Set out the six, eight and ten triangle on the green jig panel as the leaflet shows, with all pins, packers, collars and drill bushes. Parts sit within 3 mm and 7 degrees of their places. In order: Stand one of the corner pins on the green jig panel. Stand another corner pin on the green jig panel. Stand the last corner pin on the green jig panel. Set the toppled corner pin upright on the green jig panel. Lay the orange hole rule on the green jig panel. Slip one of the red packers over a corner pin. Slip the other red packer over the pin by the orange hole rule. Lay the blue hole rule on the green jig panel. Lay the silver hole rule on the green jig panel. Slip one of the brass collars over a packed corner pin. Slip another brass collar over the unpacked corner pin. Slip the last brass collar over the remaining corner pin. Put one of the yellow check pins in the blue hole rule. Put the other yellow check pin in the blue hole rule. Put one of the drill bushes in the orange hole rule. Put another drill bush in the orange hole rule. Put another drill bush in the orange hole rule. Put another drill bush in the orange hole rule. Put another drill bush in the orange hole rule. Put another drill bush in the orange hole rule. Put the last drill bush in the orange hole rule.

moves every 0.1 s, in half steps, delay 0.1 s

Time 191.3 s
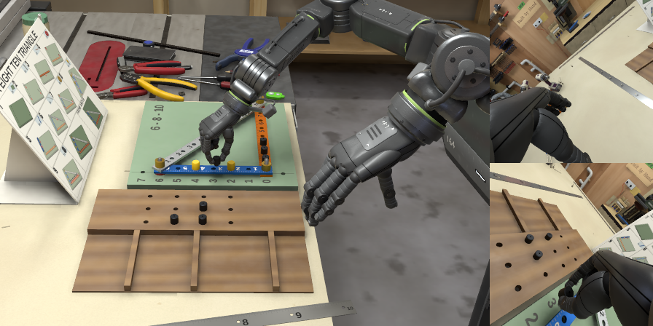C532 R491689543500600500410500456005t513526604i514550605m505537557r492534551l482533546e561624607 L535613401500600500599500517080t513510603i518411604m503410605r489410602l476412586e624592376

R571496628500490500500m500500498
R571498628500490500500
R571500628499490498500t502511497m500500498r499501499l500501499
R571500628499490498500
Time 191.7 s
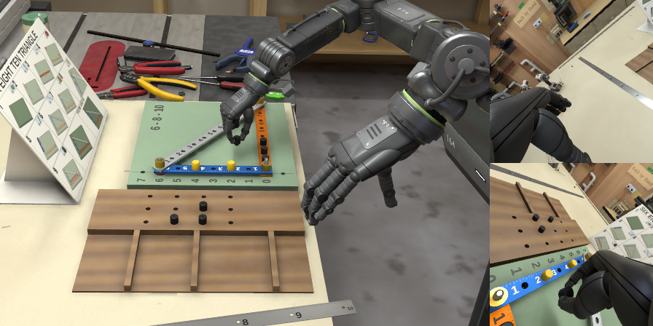C532 R504687566499600500413499451005t513526604i514550605m505537554r492534549l482533544e581627619 L535613401500600500599500517080t513510603i518411604m503410605r489410602l476412586e624592376

R571504628499492498500e615534523
R566516617502492499500e600532516
R556532602502492499500m500501499r500501499l500501499e578530508
R540546571
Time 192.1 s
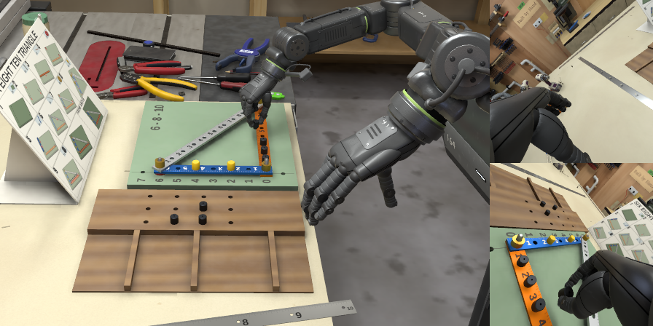C532 R514689587499600500415499447005t513526604i514550605m505537553r491535548l482534544e601632624 L535613401500600500599500517080t513510603i518411604m503410605r489410602l476412586e624592376

R524548543
R513536519
hold
R503506501500500500500
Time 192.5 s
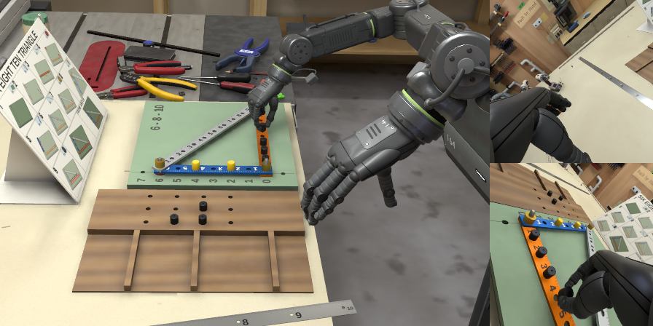C532 R518695594500600500417500445006t513526604i514550605m505538552r491535547l482535543e607635625 L535613401500600500599500517080t513510603i518411604m503410605r489410602l476412586e624592377

hold
hold
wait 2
R501500497
R503502497
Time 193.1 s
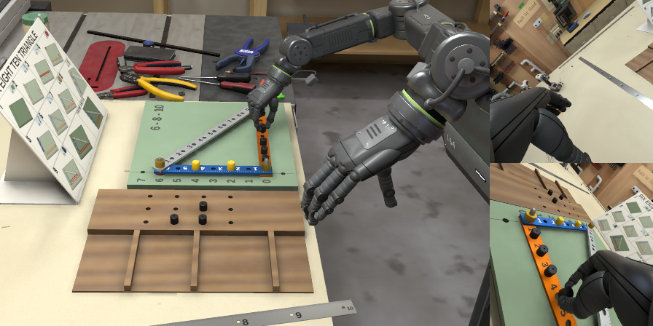C532 R518696594500600500416500445006t513526604i514550605m505538552r491535547l482535543e607635625 L535613401500600500599500517080t513510603i518411604m503410605r489410602l476412586e624592377

R503506497
R504510499
R502512499
R502512499
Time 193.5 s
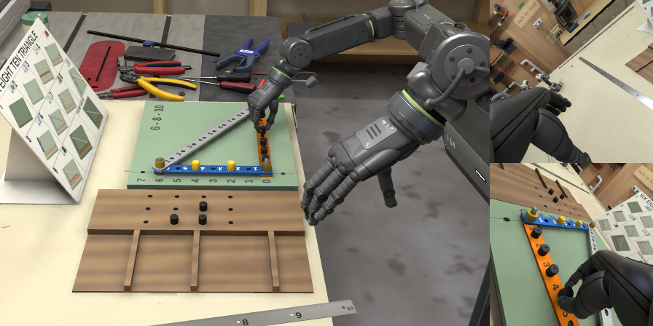C532 R518698594500600500417500445006t513526604i514550605m505538552r491535547l482535543e606635625 L535613401500600500599500517080t513510603i518411604m503410605r489410602l476412586e624592377

R502512499
hold
hold
R502500499
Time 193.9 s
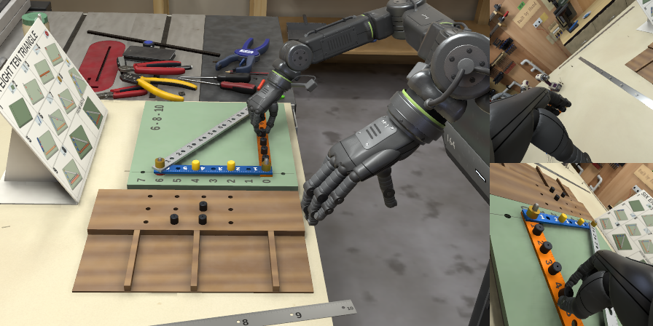C532 R518700594500600500417500445006t513526604i514550605m505538552r491536547l482535543e606634625 L535613401500600500599500517080t513510603i518411604m503410605r489410602l476412586e624592377

hold
Rt503512497i501490497
hold
hold
hold
